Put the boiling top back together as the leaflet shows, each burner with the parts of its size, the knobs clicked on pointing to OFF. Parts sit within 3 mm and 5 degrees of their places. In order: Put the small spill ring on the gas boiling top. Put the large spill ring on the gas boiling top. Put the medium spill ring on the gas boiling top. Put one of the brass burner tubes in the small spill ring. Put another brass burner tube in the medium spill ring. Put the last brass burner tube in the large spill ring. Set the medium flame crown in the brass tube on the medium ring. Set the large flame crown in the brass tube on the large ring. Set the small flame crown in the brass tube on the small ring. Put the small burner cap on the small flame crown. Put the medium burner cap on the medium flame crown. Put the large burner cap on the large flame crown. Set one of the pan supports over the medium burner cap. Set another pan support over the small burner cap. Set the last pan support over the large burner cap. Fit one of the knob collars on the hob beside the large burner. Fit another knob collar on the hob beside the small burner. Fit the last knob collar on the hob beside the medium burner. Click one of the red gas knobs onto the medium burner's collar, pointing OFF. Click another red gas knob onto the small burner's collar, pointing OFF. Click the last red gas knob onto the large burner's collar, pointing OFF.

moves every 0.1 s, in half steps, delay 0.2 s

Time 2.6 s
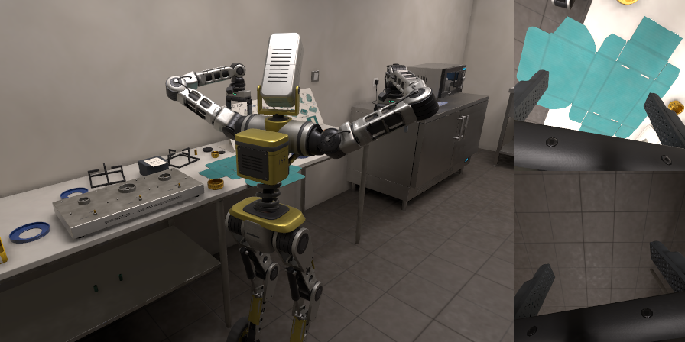C522 R636601597499600500421500561110e629561527 L482601663500600500421500561110e418559632

B499500478
R500500498 L502500500 B499500461
R502502496 B500500447
B501500438
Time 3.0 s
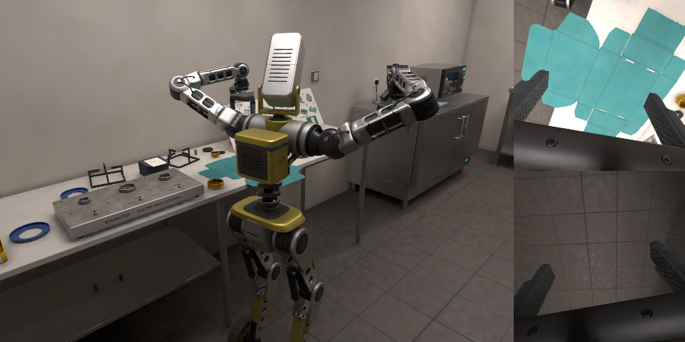C522 R636601592500600500424500565110e628561524 L486601665500600500424500565110e420560635

B501500435
B500500436
B500500441
B500500452
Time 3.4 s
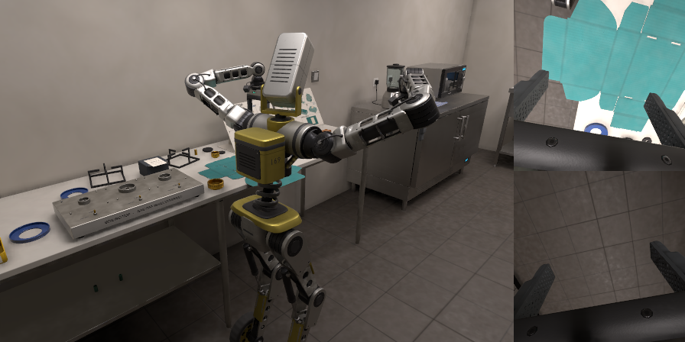C522 R639601565500600500440500580110e615561498 L508601669500600500440500580110e438559656

B500500466
R500500502 B500500483
hold
R500500504 L498500500
